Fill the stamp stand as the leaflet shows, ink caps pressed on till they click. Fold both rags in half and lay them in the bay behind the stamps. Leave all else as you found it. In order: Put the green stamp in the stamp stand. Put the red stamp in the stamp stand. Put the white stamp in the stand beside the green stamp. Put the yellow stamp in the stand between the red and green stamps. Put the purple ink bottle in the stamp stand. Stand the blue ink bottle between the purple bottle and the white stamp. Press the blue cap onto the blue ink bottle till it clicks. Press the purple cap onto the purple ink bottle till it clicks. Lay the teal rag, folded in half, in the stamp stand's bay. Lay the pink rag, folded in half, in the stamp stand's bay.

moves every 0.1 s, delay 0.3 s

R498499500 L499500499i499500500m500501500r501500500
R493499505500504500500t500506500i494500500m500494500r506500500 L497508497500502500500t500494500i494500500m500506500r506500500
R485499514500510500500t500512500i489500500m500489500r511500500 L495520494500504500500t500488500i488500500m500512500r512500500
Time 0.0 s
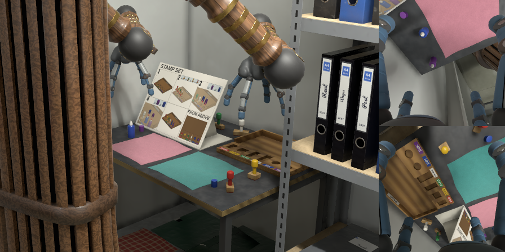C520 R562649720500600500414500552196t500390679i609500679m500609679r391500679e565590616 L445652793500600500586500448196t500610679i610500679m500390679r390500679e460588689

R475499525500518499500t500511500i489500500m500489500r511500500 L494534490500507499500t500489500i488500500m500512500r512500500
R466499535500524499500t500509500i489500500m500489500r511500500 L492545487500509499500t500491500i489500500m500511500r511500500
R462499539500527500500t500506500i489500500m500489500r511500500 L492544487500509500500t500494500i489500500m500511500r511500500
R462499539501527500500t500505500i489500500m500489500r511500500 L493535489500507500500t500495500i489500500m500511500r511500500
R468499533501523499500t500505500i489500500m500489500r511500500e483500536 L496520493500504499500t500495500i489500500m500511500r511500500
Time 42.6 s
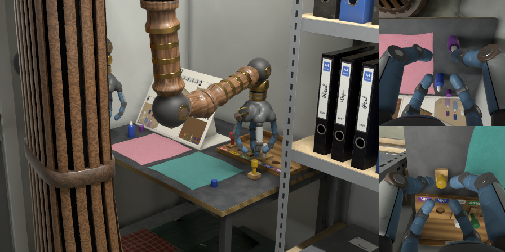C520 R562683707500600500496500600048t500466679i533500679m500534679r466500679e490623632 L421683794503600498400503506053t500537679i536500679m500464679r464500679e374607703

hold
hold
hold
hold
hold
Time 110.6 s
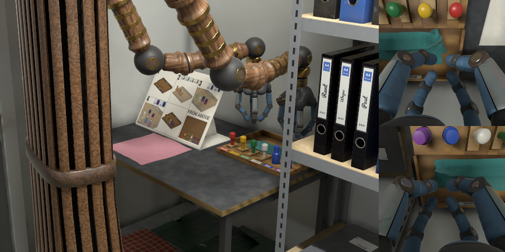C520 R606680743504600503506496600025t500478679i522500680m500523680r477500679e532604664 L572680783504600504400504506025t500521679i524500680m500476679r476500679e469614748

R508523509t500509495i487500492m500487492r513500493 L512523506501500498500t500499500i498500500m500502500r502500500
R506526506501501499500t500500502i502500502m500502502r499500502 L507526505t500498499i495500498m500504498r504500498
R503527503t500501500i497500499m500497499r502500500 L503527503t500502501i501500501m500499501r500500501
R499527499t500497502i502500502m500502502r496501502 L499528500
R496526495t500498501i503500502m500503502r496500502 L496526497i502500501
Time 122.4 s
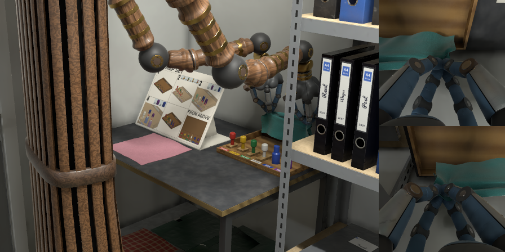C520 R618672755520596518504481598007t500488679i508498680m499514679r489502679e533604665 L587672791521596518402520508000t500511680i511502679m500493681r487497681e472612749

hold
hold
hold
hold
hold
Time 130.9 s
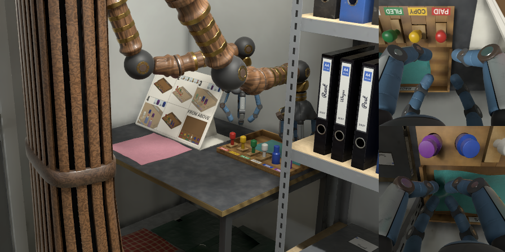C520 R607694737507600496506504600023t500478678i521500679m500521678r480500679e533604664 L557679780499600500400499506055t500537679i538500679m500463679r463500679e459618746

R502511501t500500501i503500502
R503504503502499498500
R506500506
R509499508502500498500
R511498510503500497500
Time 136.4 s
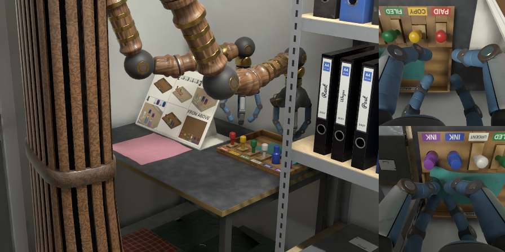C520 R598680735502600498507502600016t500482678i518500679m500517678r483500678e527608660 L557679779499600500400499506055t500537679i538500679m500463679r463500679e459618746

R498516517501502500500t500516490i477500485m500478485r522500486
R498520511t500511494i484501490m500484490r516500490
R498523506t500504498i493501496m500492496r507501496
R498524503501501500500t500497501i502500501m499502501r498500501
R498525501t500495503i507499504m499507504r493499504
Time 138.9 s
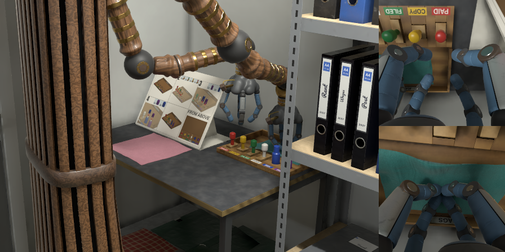C520 R599703763505600504497497600010t500485678i515500678m500514678r486500678e537590684 L557679780499600500400499506055t500537679i538500679m500463679r463500679e459618746

R498490498t500493500i507500500m500508500r492500500
R497480497500501500500t500491500i509500500m500509500r491500500
R495470494500502501500t500493500
R492464490500502501500
R488465485499503501500
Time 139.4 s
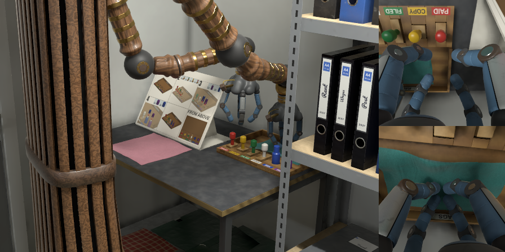C520 R599700763505600504497497600019t500480679i519500678m500518678r481500678e536591683 L557679780499600500400499506055t500537679i538500679m500463679r463500679e459618746

R484469481498503502500
R480475478498503502500
R478482474498503502500
R478488475498502502500
R481493479498502502500
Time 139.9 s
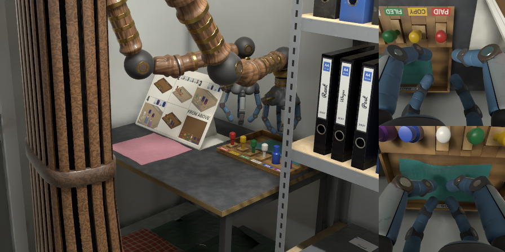C520 R591681754503600502503498600029t500475679i525500679m500524678r476500678e528605668 L557679780499600500400499506055t500537679i538500679m500463679r463500679e459618746

R488497486
R495499494
hold
hold
hold
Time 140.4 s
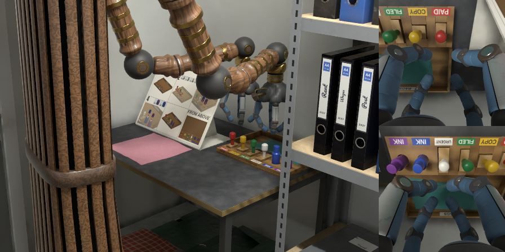C520 R583678745501600500506500600029t500475679i525500679m500524678r476500678e521611660 L557679780499600500400499506055t500537679i538500679m500463679r463500679e459618746

hold
Rt500496500i504500500m500505500r495500500 L488495492502505500500t500503500i503500500m500496500r497500500
Rt500490500i510500500m500510500r490500500 L476490485503510500500t500505500i505500500m500494500r495500500
Rt500485500i515500500m500515500r485500500 L468488480504513500500m500495500
R497499499t500486500i515500500m500515500r485500500 L464488478504515500500
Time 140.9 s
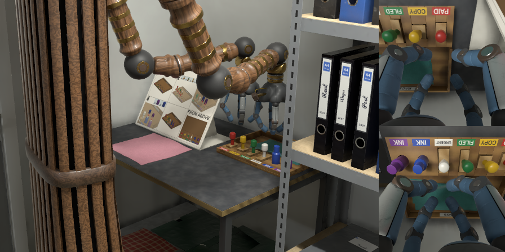C520 R583678745501600500506500600029t500475679i525500679m500524678r476500678e521611661 L557679779499600500400499507055t500537679i538500679m500463679r463500679e459618746

R488501500 L461490480504514501500
R475502502500501500500 L461492483504512501500
R461504503499501500500 L459494486504511502500
R451505503 L455497491504509502500
R446505503499501499500 L448501499503506502500
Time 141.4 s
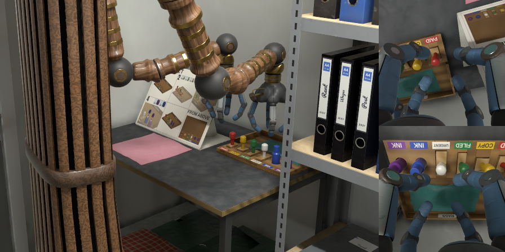C520 R578678746500600500507500600065t500458679i542500678m500542678r458500678e518612660 L536673769501600509406498534065t500542679i542500679m500457679r458500679e437623734

R443506504 L442505506
R442506504499500500500 L441508514500498502500
R443506504499500500500 L442510521500495502500
R444507505499501500500 L444511525499493501500
R444507504499501500500 L445512527499492500500
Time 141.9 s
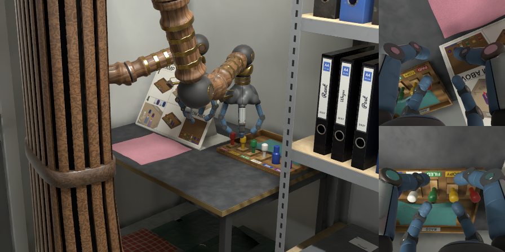C520 R548681749502600498508502600065t500458679i543500678m500543678r457500678e505617655 L506674771499599512409494541065t500542679i542500679m500457679r458500679e412623723

R444506503499501499500 L445512528499491501500
R443507503 L445512529499491501500
R443507504499500500500 L446512529499491500500
R444507503 L446513529499491500500
R447508503500501500500 L448515529499491501500
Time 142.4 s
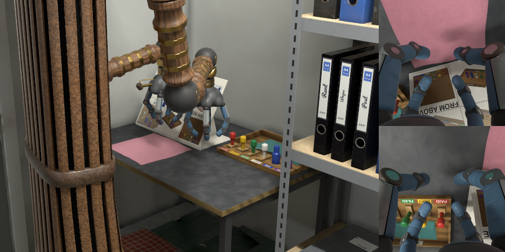C520 R519685752504600496510504599065t500458679i543500678m500543678r457500678e497619653 L478680785497600509404495529066t500542679i542500679m500457679r458500679e400620715

R451510503500501500500 L452517525499491501500
R464512502 L465519518500494500500
R477512501500500501500 L480519511500497501500
R490508499 L492511504501498501500
L498502500
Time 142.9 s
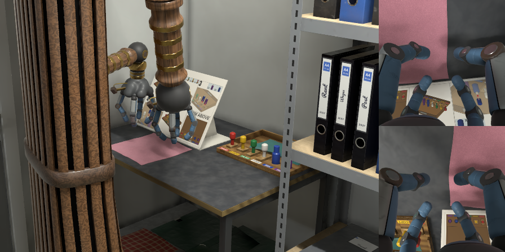C520 R490690755505600495511505599065t500458679i543500678m500543678r457500678e491620654 L450689802496600506401496513066t500542679i542500679m500457679r458500679e396618710

L500499498
hold
hold
hold
hold
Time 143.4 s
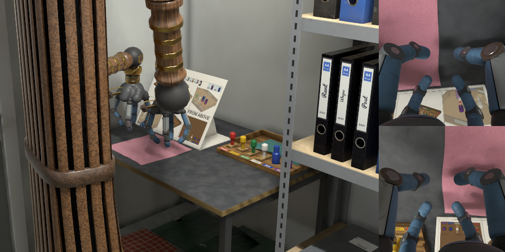C520 R486693755504600494511505599065t500458679i543500678m500543678r457500678e490619655 L447694804496600506401495510066t500542679i542500679m500457679r458500679e397618710

R501500500 L501500499
hold
R500499499
L499499499
hold
R500505499t500504500i496500500m500496500r504500500 L499505498t500499500i499500500m500501500r501500500
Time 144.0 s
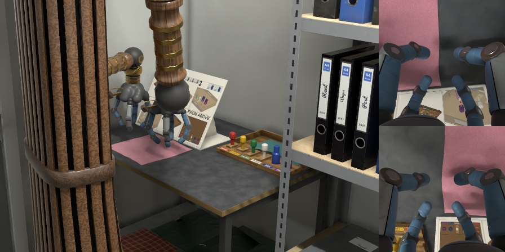C520 R487693755504600494511505599065t500458679i543500678m500543678r457500678e491619655 L447694804496600506401495510066t500542679i542500679m500457679r458500679e397618710

R501516499 L499515496499500500500t500493498i491500497m500509497r508500498
R501523499501499500500 L499522495499499499500t500497500i497500500m500503500r502500500
R501526499t500503499i497500499m500497499r503500499 L500524496499499499500t500496498i494500498m500506498r505500498
R500523499t500507498i490500497m500490497r510500497 L499521496t500490496i486500495m500514495r514500495
R500515499t500501500i499500500m500499500r501500500 L500515498t500498500i498500500m500502500r502500500
R499508500t500504499i495500499m500495499r505500499 L501508498t500495499i494500498m500506498r507500498
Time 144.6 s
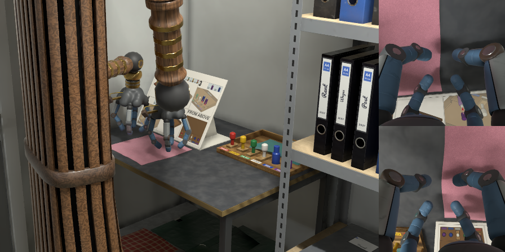C520 R487701755504600495510505599058t500462679i539500678m500539678r461500678e491619656 L447701803496600505401496509057t500538678i538500678m500462678r462500678e397618711

R498503501t500496501i504500502m500505502r496500502 L502502497t500506503i509500504m500492504r492500504
R497500502i505501502 L502500495
R496500503i506502503m501507503 L503499494m500493503
R496501503i507503503m502507503r498500501 L503500495i506499502m501492503
Ri507503503m502508503 Li506500502m501492502r499500500
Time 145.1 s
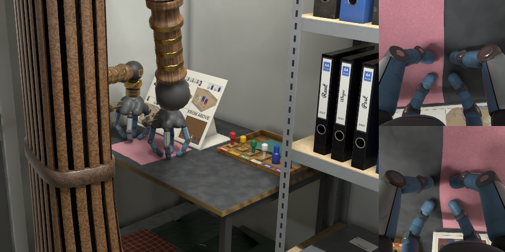C520 R487707756504600495510505599049t500464678i533498677m499533677r465500678e491619657 L448707802496600504401496509047t500535678i533501677m500468677r467500677e397618711

R498501500i508503503 Li507499502m501492502
Ri509503503m502509503 Lm501491502
Ri510503504m503510504 Li508499502m500491503
Rt500505500i499502502m502499502r506500500 L501501497t500494500i498500502m500502502r506500500
R498503500t500510501i492501502m501492502r512500500 L501503497t500489500i491500501m500509501r512500500
R498504501t500511500i490501501m501490501r513500500 L501504497t500488500i490500501m500509501r512500500
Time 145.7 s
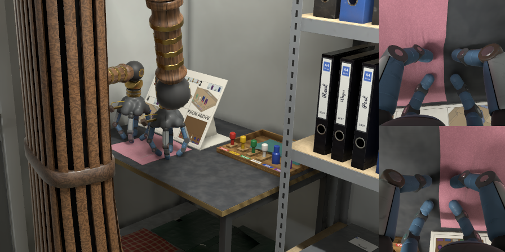C520 R486707757504600495510504599053t500462678i535499678m499535677r462500679e491618658 L448707801496600504401496509054t500538679i536500678m500464678r462500679e397618711

R498505500500500500500t500509500i493502500m502493500r508500499 L500504498499500500500t500495500
R499506499500500500500t500506497i489504496m503490496r510500496 L499505499t500494497i489498496m502510496r509500496
R500505499500500500500t500502500i499504500m502497500r503500500 L500505499500500500500t500487493i478498489m502520490r519500490
Rt500502499i495504498m502496498r504500498 Lt500480489i468498482m502529483r528500483
R502503500501500499500t500509496i485504494m500487494r513500494 L501502499500500499500t500483490i473499484m500524485r524500485
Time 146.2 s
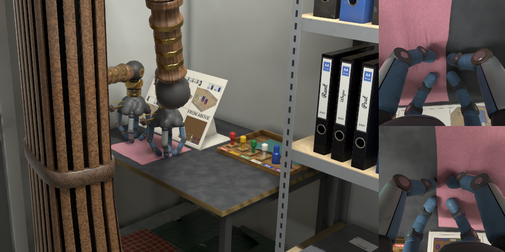C520 R485707758503600496510503599032t500475678i528496679m498526678r475500678e491618659 L449707800497600502401497510034t500526678i530502679m498473679r475500679e397618711

Rt500500501i502504501m500501501r499500501 L502499498t500490494i485500491m500514491r514500491
R501502499501500500500t500501499i497504499m500498499r502500499 L501498497t500492496i489499494m500512493r512499493
R499500500t500507497i490502495m500491495r510500495 L501498497500500499500i490499495m500511494r511499494
Rt500516491i478502487m500479487r523500486 Lt500493497
Rt500514493i480501489m500481489r520500488 Lt500510507i514499509m500487509r486499509
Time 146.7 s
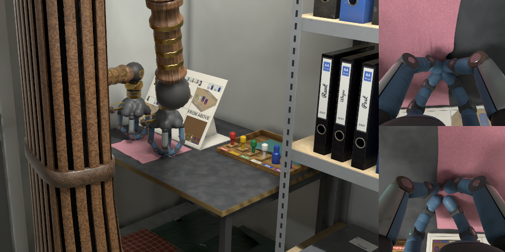C520 R485708759502600497509502600019t500479677i522498676m500518675r482500676e491619658 L450708799498600502400498510004t500513672i509501669m500489670r491501670e397618711

R499500499501500500500t500507496i490500495m499488494r512501493 Lt500506504i507499505m500493505r493499505
Rt500504498i495501498m499492497r508501496 Lt500499500i498499500m500503500r503499500
Rt500502500i498501500m499495499r505501498 Lt500496498i491500495m500509495r510500495
Rt500500501i501501501m499499500r502501500 L500499499t500499500i496500499m500503499r504500498
Rt500498501i504501502m499501501r499501501 Lt500509504i511500505m500490505r488500505
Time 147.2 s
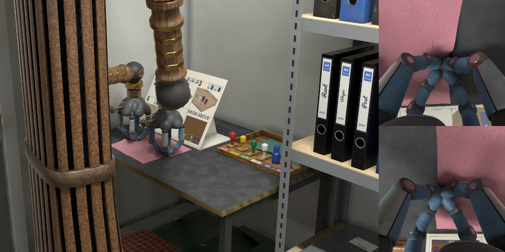C520 R484709759501600498509502600004t500487673i511499671m501510672r491499672e491619658 L450708799499600502400499510012t500516675i515500675m500484675r485500675e397618711

Rt500501500i500501501m499498499r502501499 Lt500505504i507500505m500493505r494500505
R500499500t500508496i490501495m499488493r512501493 L500500498t500501503i503500504m500497504r497500504
R500499501501500500500t500514492i482501488m499480486r520501486 L499502497i500500502
R499499501501500501500i482501488m499480487r520501487 L499503497499500500500t500498501i498500501m500502501r502500501
L500503497t500496501i497500501m500503501r504500501
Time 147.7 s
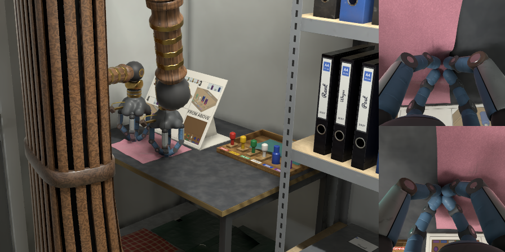C520 R484708759501600498509502600005t500487675i513499673m501511673r490499673e491618658 L450708799499600502400499510015t500517677i517500677m500482677r484500678e397618711

R500499500501500500500t500512493 L500503497499499499500m500504501
R500499499501500500500 Lt500501500i496500500m500505500r499500500
R499500499m499481487 Lt500501499i495500500m500506500r499500499
Rt500512492r520500486 L501505496i495500500m500506499
R500499500i483501489m499480487 Li500499500m500506500
